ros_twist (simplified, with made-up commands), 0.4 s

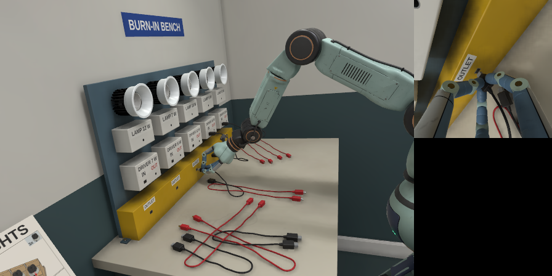R 683 -95 859, 81 7 -59, -59 -2 -81, 9, tips 0 -6 143, 15 5 145, -14 6 145. Base. Camera 180 926 1298, 41 -87 -27, -91 -39 -13

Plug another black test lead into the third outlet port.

twist: {linear: {x: 0.025, y: 0.000, z: -0.002}, angular: {x: 0.00, y: 0.00, z: 0.00}}
gripper: {position: 0.011}
thumb: {thumb_x: 0.000, thumb_y: 0.000, thumb_z: 0.000}
index: {index_x: 0.000, index_y: 0.000, index_z: 0.000}
middle: {middle_x: 0.000, middle_y: 0.000, middle_z: -0.002}
cmd_vel: {linear: {x: 0.000, y: 0.000}, angular: {z: 0.000}}
